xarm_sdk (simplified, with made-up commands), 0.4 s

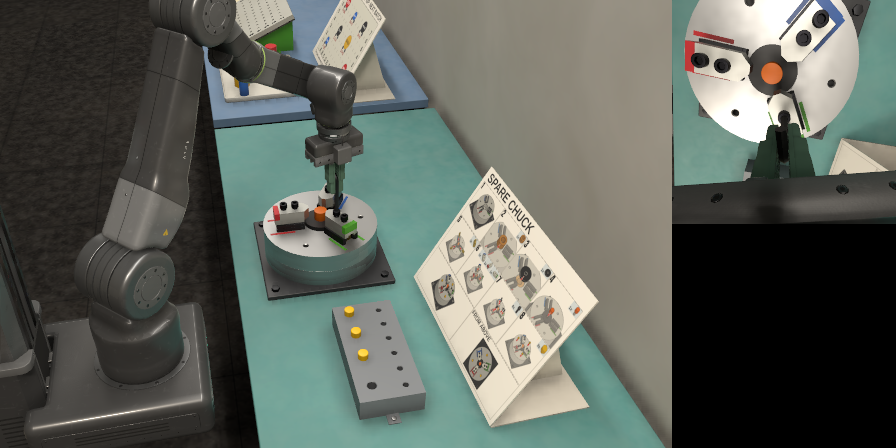R 474 305 208, 1 0 -100, 96 28 1, 8. Base. Camera 195 -969 1051, 17 79 -59, 98 -22 0
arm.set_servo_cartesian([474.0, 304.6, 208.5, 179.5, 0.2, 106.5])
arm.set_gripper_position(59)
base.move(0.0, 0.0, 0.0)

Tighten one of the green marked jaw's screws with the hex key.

arm.set_servo_cartesian([474.1, 304.6, 207.0, 179.6, 0.3, 106.6])
arm.set_gripper_position(0)
base.move(-0.1, -0.1, 0.0)
